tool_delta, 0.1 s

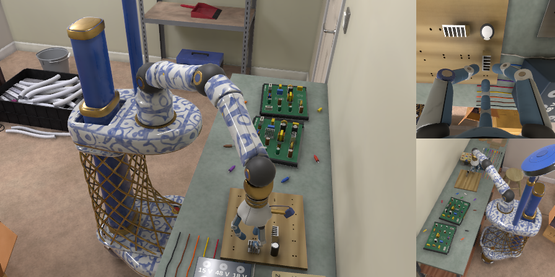R 127 864 672, -1 100 1, -61 0 -79, 29, tips 0 -22 146, 20 11 147, -20 11 147. Base. Camera 940, 0 61 79, 100 0 0

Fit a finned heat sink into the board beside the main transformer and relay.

R500500504499500506501t500500500i500500500m500500500 B500500500
